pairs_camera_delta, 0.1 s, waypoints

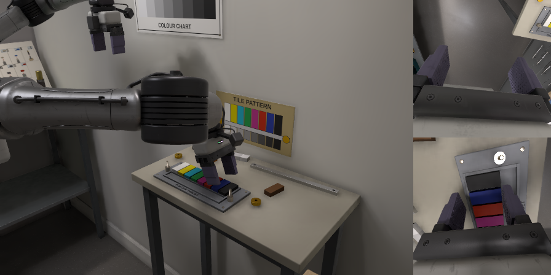R 39 95 840, 27 95 15, -68 30 -67, 59. L -294 -269 990, 3 92 39, 73 25 -63, 94. Base. Camera 464, -3 -92 -39

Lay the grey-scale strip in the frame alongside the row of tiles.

R: position x=-9 y=-33 z=+54 rotation rx=+2.0 ry=-3.5 rz=+2.0 grip=-8 | L: position x=+0 y=+0 z=+0 | base forward=+1 left=+0 turn_left=+0.0
